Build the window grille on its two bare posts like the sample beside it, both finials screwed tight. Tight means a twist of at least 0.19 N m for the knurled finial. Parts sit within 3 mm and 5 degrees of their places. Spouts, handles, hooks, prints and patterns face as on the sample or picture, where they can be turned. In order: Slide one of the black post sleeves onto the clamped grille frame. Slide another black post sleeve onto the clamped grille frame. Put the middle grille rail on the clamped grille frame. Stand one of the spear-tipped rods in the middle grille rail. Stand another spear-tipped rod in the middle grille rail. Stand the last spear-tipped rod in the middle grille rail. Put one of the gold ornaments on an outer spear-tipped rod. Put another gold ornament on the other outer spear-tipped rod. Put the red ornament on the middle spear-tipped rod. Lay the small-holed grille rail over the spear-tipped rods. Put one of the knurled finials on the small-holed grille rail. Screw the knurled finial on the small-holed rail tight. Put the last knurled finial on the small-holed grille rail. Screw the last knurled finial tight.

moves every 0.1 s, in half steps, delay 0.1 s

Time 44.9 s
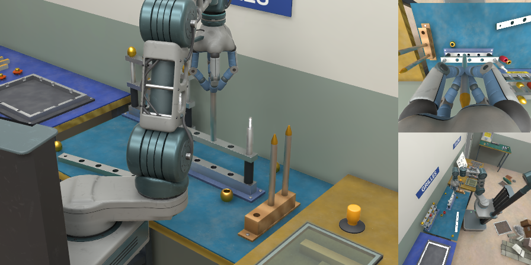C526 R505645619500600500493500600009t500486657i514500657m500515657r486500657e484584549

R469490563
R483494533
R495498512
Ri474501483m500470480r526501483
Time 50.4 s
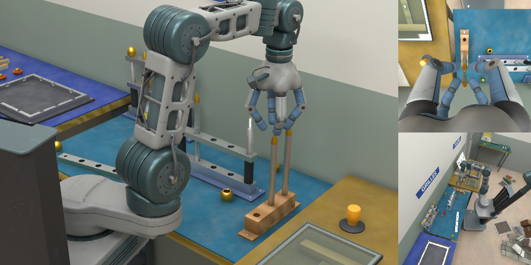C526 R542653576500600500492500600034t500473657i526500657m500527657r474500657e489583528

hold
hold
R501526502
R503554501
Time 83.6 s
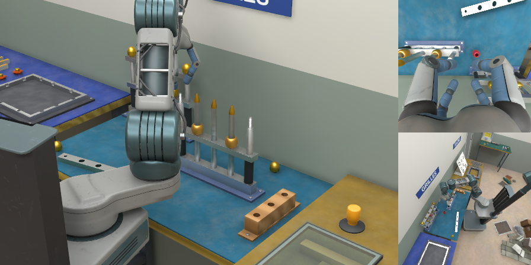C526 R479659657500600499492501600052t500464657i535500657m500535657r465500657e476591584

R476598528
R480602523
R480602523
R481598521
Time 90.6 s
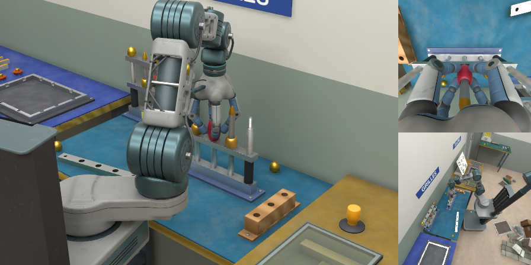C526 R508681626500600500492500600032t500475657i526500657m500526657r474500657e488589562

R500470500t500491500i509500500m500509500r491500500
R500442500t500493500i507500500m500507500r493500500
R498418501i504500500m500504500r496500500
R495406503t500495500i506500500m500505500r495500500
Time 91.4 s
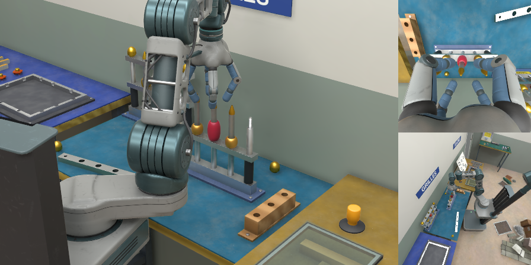C526 R504656627500600501492499600063t500459657i541500657m500541658r459500658e484585558

R407486529498490501500
R402502529500490500500
R406526527500490500500
R411546524500490500500
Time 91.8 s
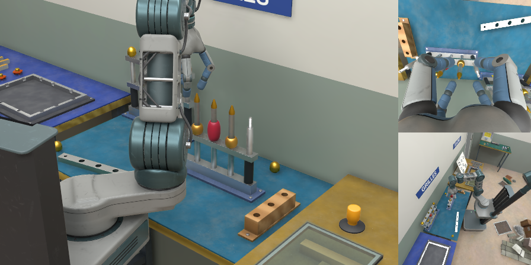C526 R485652633500600500485500599066t500458657i542500657m500542657r458500658e479584561

R420562524501492502500
R424572522501492502500
R426576521500492500500
R426578521500492500500e475520544
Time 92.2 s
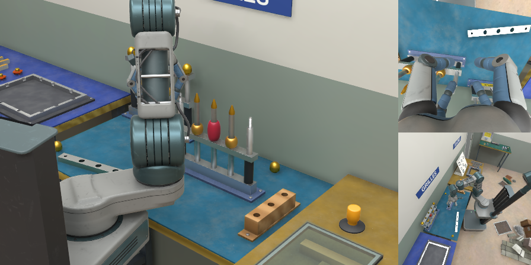C526 R468664638500600500478500598066t500458657i542500657m500542657r458500658e474585568

R428578521501492502500e475524544
R429578520501494502500
R428578521501496502500
R428578521
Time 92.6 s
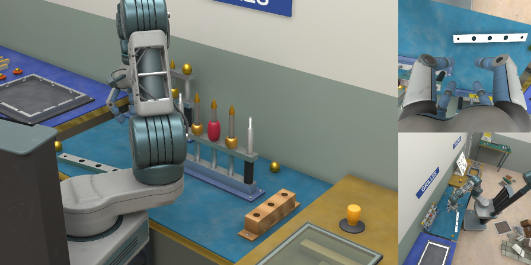C526 R452681642500600500473500596066t500458657i542500657m500542657r458500658e468590578

R429576520
R434572520
R444562517
R455548513
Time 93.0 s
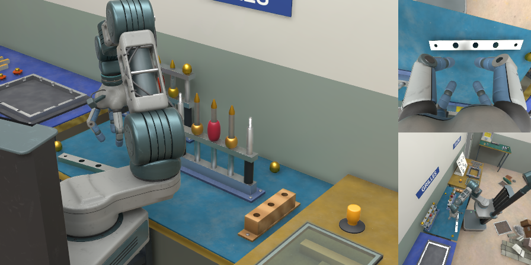C526 R437697647500600499472501596066t500458657i542500657m500542657r458500658e459596589

R477526507
R492508502
hold
R502500499500498500500
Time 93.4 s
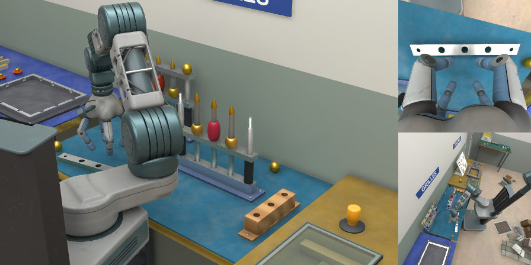C526 R431704649500600500473500596066t500458657i542500657m500542657r458500658e455599594

R500500500
hold
hold
hold
R492510484
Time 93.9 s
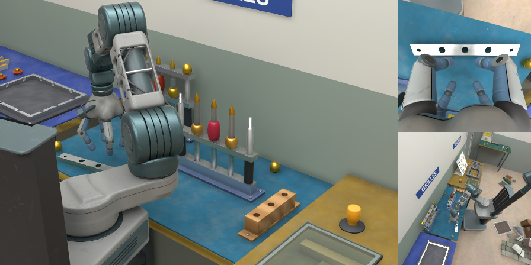C526 R431704649500600500472500596066t500458657i542500657m500542657r458500658e455599594

R481520467
R475530459
R479534462
R486536471
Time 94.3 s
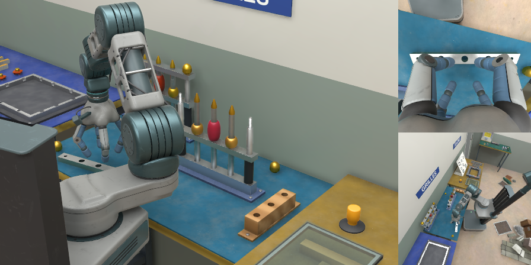C526 R427708643500600500472500596066t500458657i542500657m500542657r458500658e453599592

R491534482t500505500i496500500m500495500r505500500
R495528489
R497520495t500505500i496500500m500495500r505500500
R500510500t500504500i496500500m500495500r505500500
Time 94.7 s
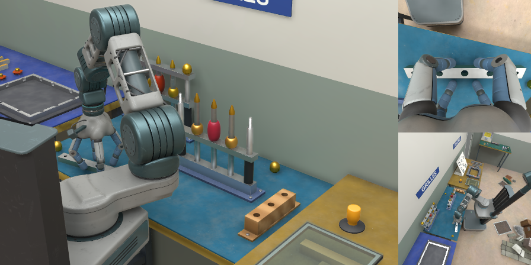C526 R425715639500600500472500596059t500461657i540500657m500539657r461500658e450600593

Rt500504500i496500500m500495500r505500500
Rt500504500i496500500m500495500r505500500
Rt500504500i496500500m500495500r505500500
Rt500504500i496500500m500495500r505500500
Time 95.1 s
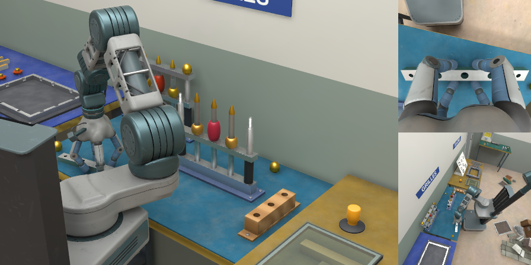C526 R425716639500600500472500596048t500466657i535500657m500534657r467500657e450601593

Rt500499500i496500500m500495500r505500500
Rt500499500i496500500m500500499r500500499
Rt500508498i490500497m500489496r511500496
Rt500516494i480500491m500479490r522500490
Rt500521491i471500485m500470485r531500485
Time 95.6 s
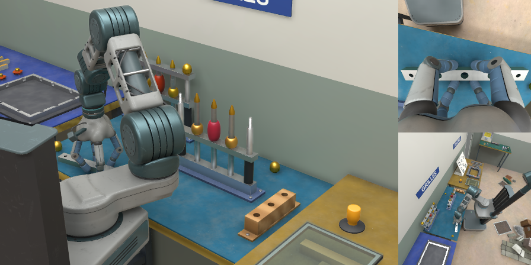C526 R425716639500600500472500596043t500468657i531500658m500530657r470500657e450601593

R500496500t500519491
R506474499r529500485
R516448496500502500500
R533432495500504500500
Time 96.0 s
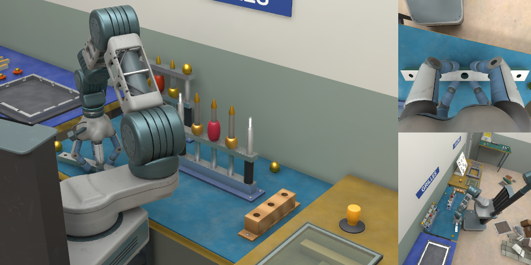C526 R425714639500600500472500596039t500471656i530500656m500528657r472500657e451600592

R549426491500506500500e547470450
R564426490500506500500
R572426488500506500500
R575428489500508500500
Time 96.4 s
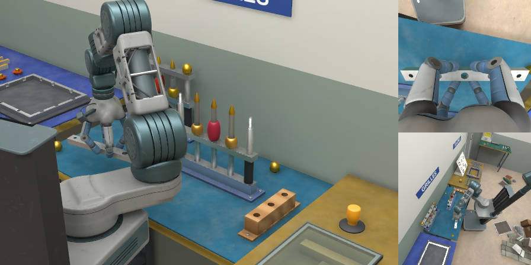C526 R435699637500600500475500597039t500471656i530500656m500528657r472500657e460593582

R575428489500508500500
R575428489499508498500
R575430489499508498500
R575430489497508499500
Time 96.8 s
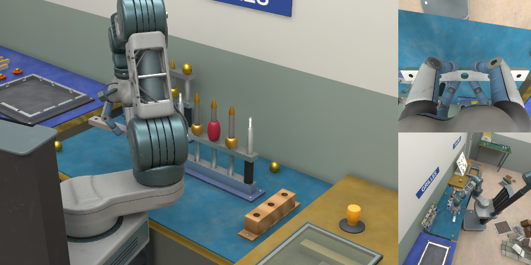C526 R451684634500600501481499598039t500471656i530500656m500528657r472500657e469588571

R577428488498506501500
R575430489500506500500
R575430489499508498500
R575432489499508498500
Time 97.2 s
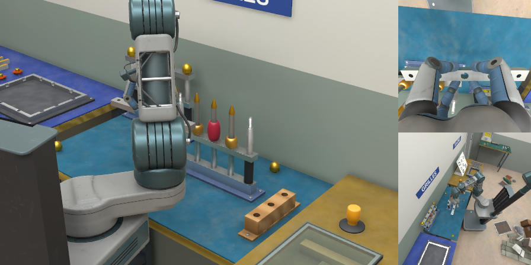C526 R467669632499600500485500599039t500471656i529500656m500528657r472500657e475585562

R578434490500508500500
R584446489500506500500
R588460488499504498500
R591478486499504498500
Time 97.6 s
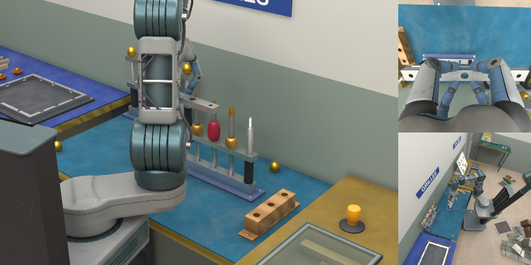C526 R484655630499600500491500600039t500471656i529500656m500528657r472500657e479584558

R589492487
R580502489
R563506491i473501487r529501485
R533504495
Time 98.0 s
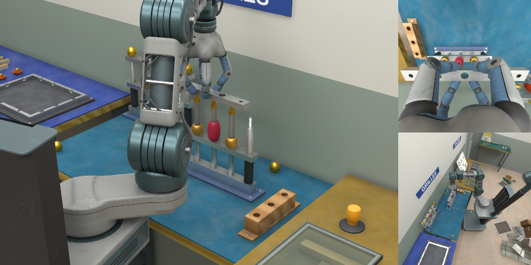C526 R503653627500600500493500600039t500471656i529500656m500528657r472500657e483585558

R511500499
Ri473501487r529501485
R498500501i473501487r529501485
Ri473501487r529501485
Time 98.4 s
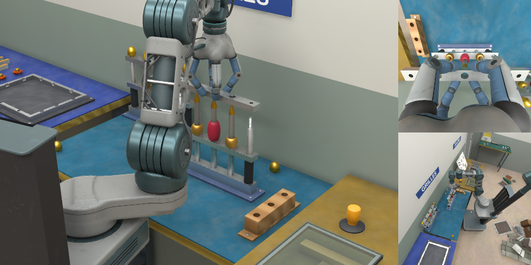C526 R508653626500600500493500600039t500471656i529500656m500528657r472500657e485585558

Ri473501487r529501485
R500500500t500517492i473501487r529501484
R500504500i473502487r529501484
R500512500i473502487r529502484e508502498
R498518501i473502487r529502485
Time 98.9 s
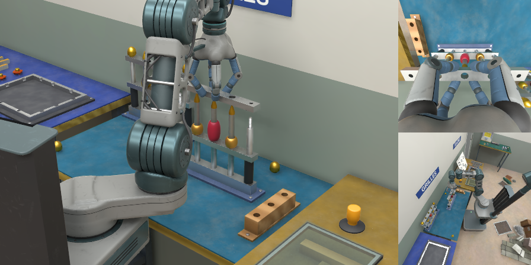C526 R508654626500600500493500600039t500471656i530500656m500528657r472500657e484585558

R499524498i473502487r529502485
R500526500i473502487r529502485
R500526500i473502487r529502485
R502524499i473502487r529502485
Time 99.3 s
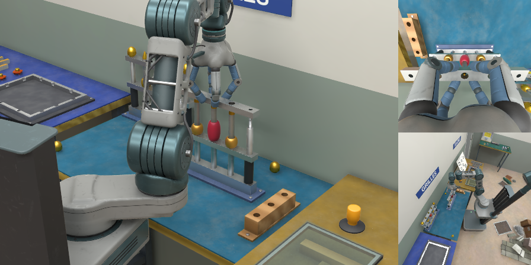C526 R507659626500600500493500600039t500471656i530500656m500528657r472500657e486586558

R500524500i473502487r529502485
R500524500i473502487r529502485
R499522498i473502487r529502485
R500516500i473502487r529502485
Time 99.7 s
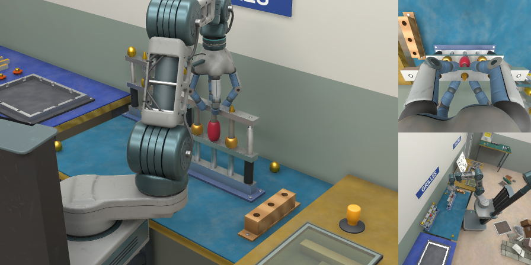C526 R508664626500600500493500600039t500471656i530500656m500528657r472500657e486586559

R498510501t500517493i473502487r529502485
Ri473502487m501472485r529502484
Ri473502487m501472485r529502484
Ri473502487m501472485r529502484
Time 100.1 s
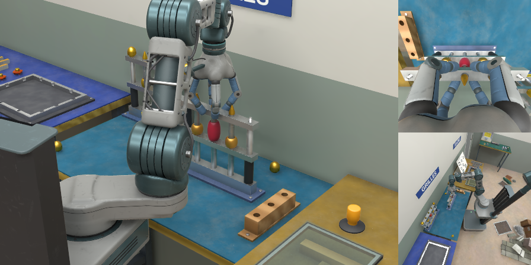C526 R507666626500600500493500600039t500471656i530500656m500528657r472500657e486586559

Ri473502487m501472486r529502485
Rt500509497i486501495m500485494r515501494
Rt500501500i499500500m500500499r500500499
R500500500t500498500i502500500m500502500r498500500
R500500500t500496500i504500500m500504500r497500500
R500484500t500491500i509500500m500509500r490500500
R500456500t500490500i510500500m500511500r489500500
R490434503500496500500t500494500i507500500m500508500
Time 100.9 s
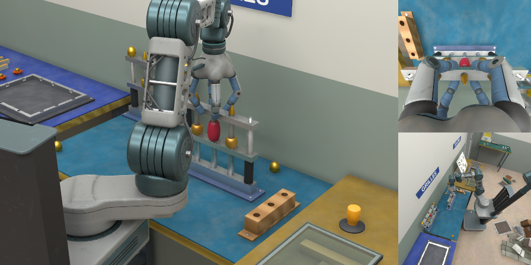C526 R507665626500600500493500600049t500465657i535500657m500534657r467500657e486586559

R479426508500492500500i502500500m500503500r497500500
R459440516500486500500t500503501i496500501m500497501r504500501
R434466524500478500500
R415494531498472501500t500504500i496500500m500496500r505500500
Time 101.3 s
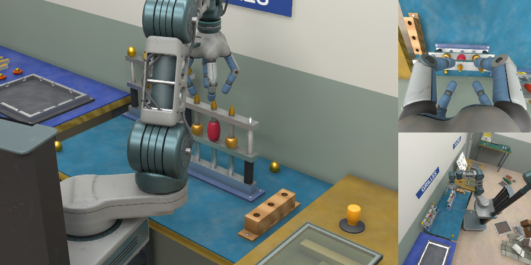C526 R503651628500600500487500599061t500460657i540500657m500540657r460500657e484585558

R403514535498468501500t500505500i495500500m500495500r505500500
R402526536500466500500t500503499i496500499m500496499r505500499
R402532536500466500500t500508497i486500495m500487495r514500495
R403538535500466500500t500503499i495500498m500495498r506500498
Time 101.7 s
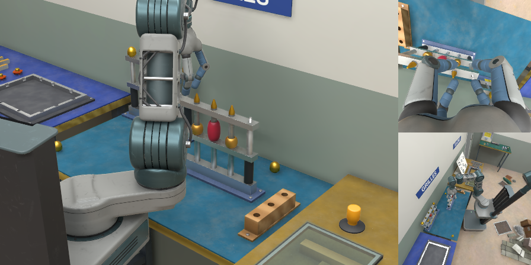C526 R483653635500600500465500594051t500465657i534500657m500535657r466500658e478585563

R406546536500468500500t500508498i487500496m500488496r512500496
R407548533501468502500t500498501i501500501m500502501r498500501e474518542
R407550533501470502500t500504499i494500498m500493498r506500498
R409550532501470502500t500496502i509500503m500508503r490500503
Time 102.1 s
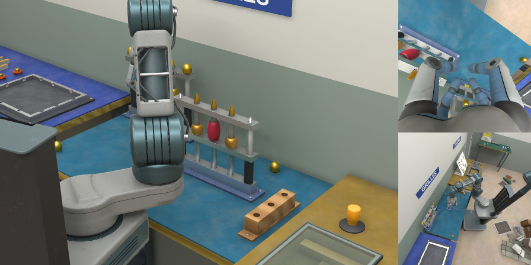C526 R463662642501600500443501582035t500471655i524500654m500525654r477500654e472587572

R408550535501468502500m500507503r491500503
R408552535501468502500t500496502
R409552532503468501500
R409550532502470499500i502500501
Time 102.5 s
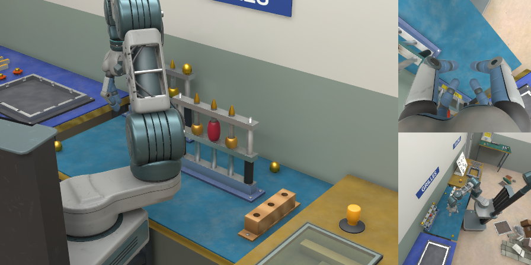C526 R443673650500600499426500567045t500468657i531500657m500531657r468500657e464591583

R407550533500470500500
R408550535501474502500
R410550534501478502500
R410550534503486501500e442542549
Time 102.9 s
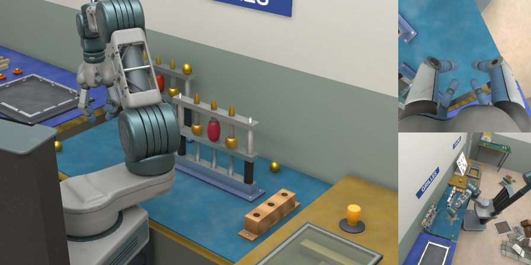C526 R423684657500600499413500550046t500467658i533500658m500532657r467500657e452597595

R407552533502492499500e438550546
R409550532e436546546
R411548531501500502500
R420544529
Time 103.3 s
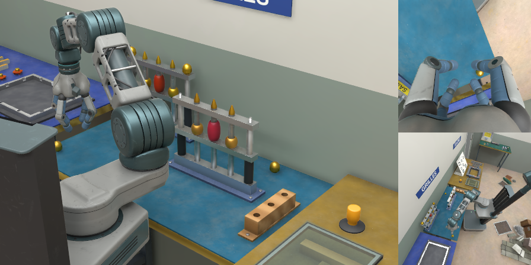C526 R404695664501600500410501543046t500467658i533500658m500532657r467500657e439607606

R436536523
R457524517
R479512508
R496502502
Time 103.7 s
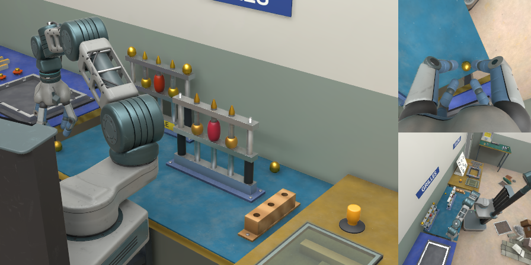C526 R390703669500600499410500543046t500467658i533500658m500532657r467500657e428614613

hold
hold
R500520500
R500540500
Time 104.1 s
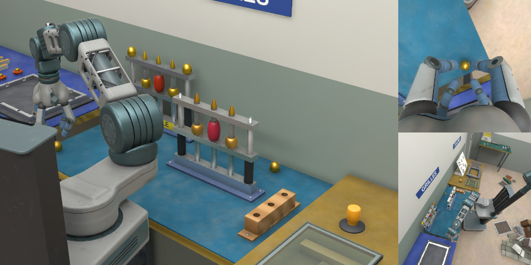C526 R389703669500600500410500543046t500467658i533500658m500532657r467500657e428614613

R500550500
R498546501t500505500i495500500m500496500r505500500
R500536500
R500524500t500505500i495500500m500496500r505500500
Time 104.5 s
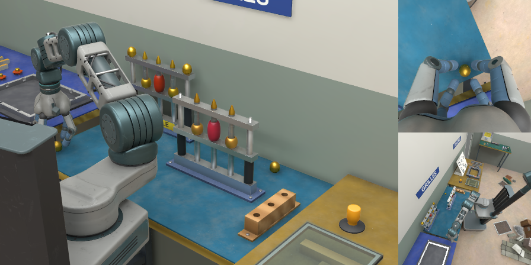C526 R389712669500600500410500543045t500468658i532500658m500532657r468500657e426618615

R500514500t500505500i495500500m500497501r505500500
Rt500505500i495500500m500497501r505500500
Rt500505500i495500500m500497501r505500500
Rt500505500i495500500m500496501r505500500
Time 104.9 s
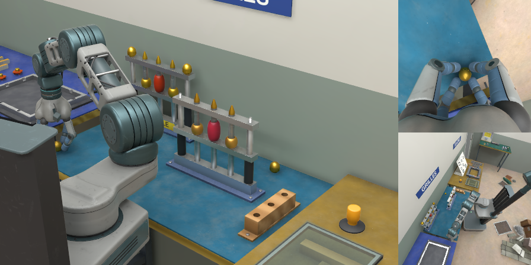C526 R389715669499600501410499543030t500475658i526500658m500524657r474500657e427619615

Rt500505500i495500500m500496500r505500500
Rt500501500i495500500m500495500r505500500
Rt500502499i498500499m500497499r501500499
Rt500510495i486500493m500486493r513500493
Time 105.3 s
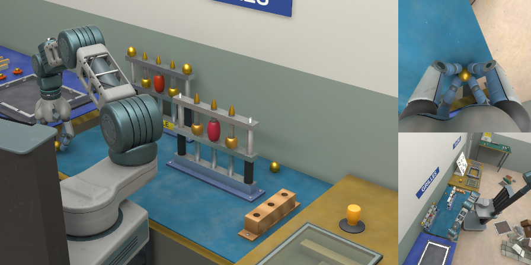C526 R389716669499600500410499543024t500479658i522500658m500522658r479500658e426620615

R502496499t500518490i475500485m500475485r524500485
R510474497500496500500t500523487i468500479m500468479r531500480
R521450494500492500500t500522488i469500480r530500481
R544436489500484500500
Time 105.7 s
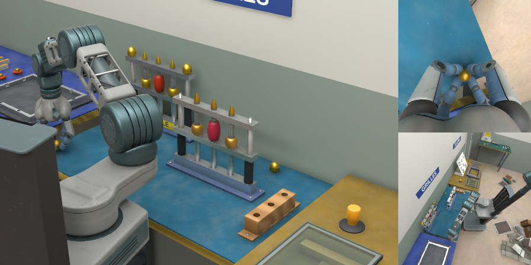C526 R390714669500600500409500542021t500480657i520500657m500520657r481500656e427618615

R564436486500476500500e555460466
R582440481500468500500e564460462
R591442477499466498500e564462459
R591444477499464498500e562458458
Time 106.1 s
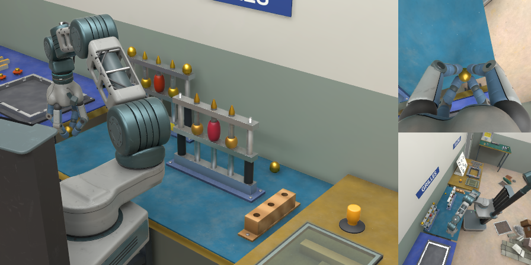C526 R402701666499600501404499527020t500481657i520500657m500520657r481500656e437610608

R593446476500464500500e562460458
R594446478498464501500
R594444478497464499500
R594446478499464498500
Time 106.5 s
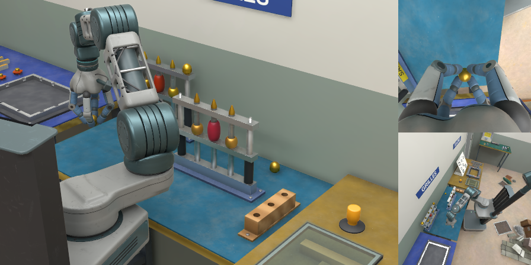C526 R422689661499600501400499500020t500481657i520500657m500520657r481500656e451601598

R591446477499464498500
R593444476500464500500
R594446478500464500500
R594446478499464498500
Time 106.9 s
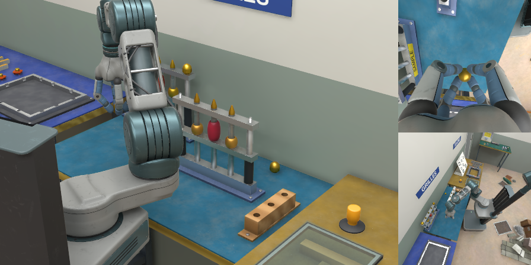C526 R442677656500600501403500474020t500481657i520500657m500520657r481500656e462594589

R591446477499464498500
R591446477500464500500
R594446478500464500500
R594450478499464498500
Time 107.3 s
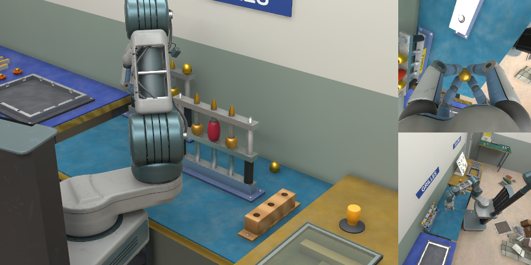C526 R462666651500600501414500449020t500481657i520500657m500520657r481500656e471590580

R588458479497466499500
R576472482497470499500
R560484486500476500500
R534492492
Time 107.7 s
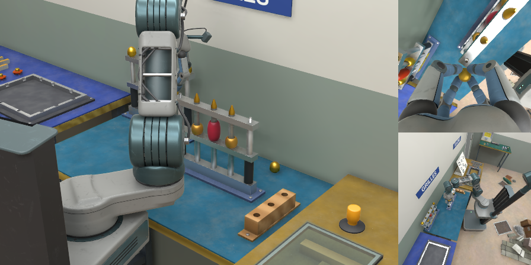C526 R480657647500600500429500430020t500481657i520500657m500520657r481500656e478589575

hold
R500500500499500498500
hold
hold
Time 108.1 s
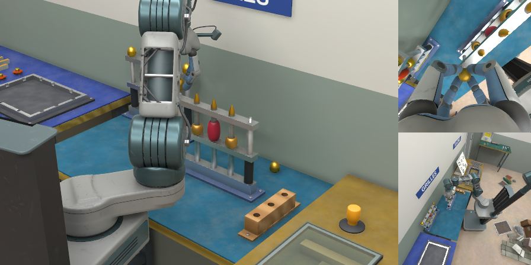C526 R485656646500600500433500426020t500481657i520500657m500520657r481500656e479589574

R500502500500490500500
R498504501500480500500
R500506500500474500500
R500506500500470500500
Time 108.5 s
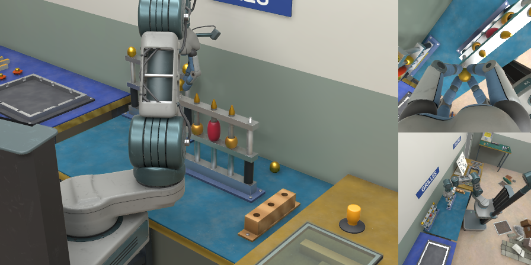C526 R485656646500600500439500421020t500481657i520500657m500520657r481500656e479589574

R500506500500468500500
R498506501500468500500
R498506501500472500500e504508500
R500508500500480500500
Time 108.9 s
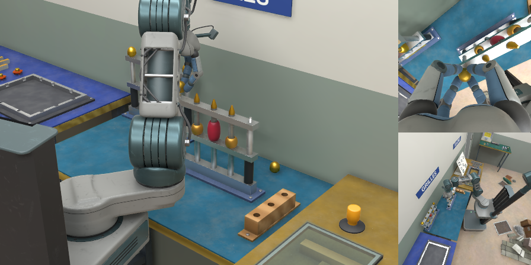C526 R485658646500600500458500409020t500481657i520500657m500520657r481500656e479589574

R502512499500488500500
R500514500
R500512500
R500506500501506502500
